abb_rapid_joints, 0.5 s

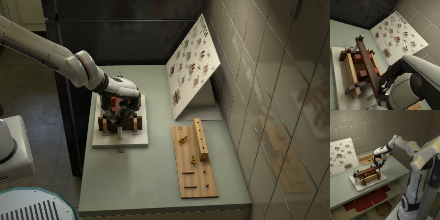R joints 39 -6 116 22 64 -96, 495 -188 131, 2 -1 -100, 94 35 2, 26, tips 21 43 177, 33 90 178, 9 90 177, -14 57 93, -30 55 83. Torso joints 404. Base. Camera 204 -1141 950, 34 70 -62, 91 -41 3
MoveAbsJ [38.9,-6.4,115.9,22.1,64.4,-95.9], vmax, fine, tool0;
g_MoveTo 25.9;
Set_thumb [21.0,42.9,176.8];
Set_index [33.4,89.9,178.0];
Set_middle [9.1,90.3,177.5];
Set_ring [-13.9,57.2,93.2];
Set_little [-30.3,55.1,83.4];
Set_torso [404.2];
Set_base [0.0,0.0,0.0];

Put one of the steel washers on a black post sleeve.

MoveAbsJ [38.9,-7.4,112.9,19.2,68.3,-94.1], vmax, fine, tool0;
g_MoveTo 25.7;
Set_thumb [20.9,43.1,176.8];
Set_index [33.3,89.8,178.0];
Set_middle [9.1,90.4,177.5];
Set_ring [-13.9,57.4,93.6];
Set_little [-30.1,55.7,84.0];
